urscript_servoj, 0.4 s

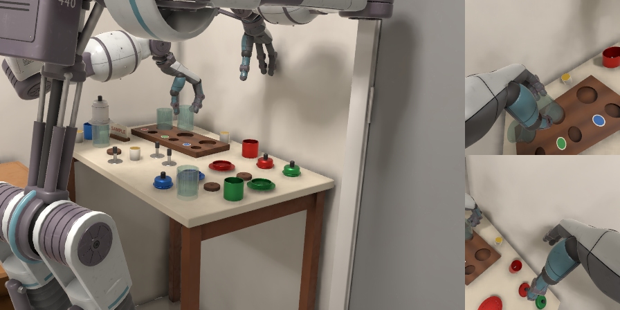R joints 99 25 -93 95 50 -74 77, 773 38 282, 0 0 -100, 100 0 0, 119, tips 21 -14 152, 30 130 154, 6 130 155. L joints 52 36 -29 77 49 -64 -5, 831 330 115, -1 0 -100, -94 34 1, 50, tips 22 -19 153, 34 -90 154, 9 -89 155. Torso joints 542. Base. Camera -803 -813 581, 82 48 -30, 51 -86 4
servoj([1.7313, 0.4439, -1.6297, 1.6603, 0.8753, -1.2966, 1.3364]) # right
rq_move(0) # right
set_thumb([0.021, -0.014, 0.152]) # right
set_index([0.030, 0.130, 0.154]) # right
set_middle([0.006, 0.130, 0.155]) # right
servoj([0.9045, 0.6291, -0.5108, 1.3497, 0.8585, -1.1106, -0.0924]) # left
rq_move(147) # left
set_thumb([0.022, -0.019, 0.153]) # left
set_index([0.034, -0.090, 0.154]) # left
set_middle([0.009, -0.089, 0.155]) # left
set_torso([0.542])
set_base([0.000, 0.000, 0.0000])

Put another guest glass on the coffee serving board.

servoj([0.8982, 0.6268, -0.5131, 1.3505, 0.8477, -1.0989, -0.0911]) # left
rq_move(179) # left
set_thumb([0.022, -0.031, 0.152]) # left
set_index([0.033, -0.084, 0.153]) # left
set_middle([0.009, -0.083, 0.153]) # left
set_base([0.000, 0.000, -0.0002])
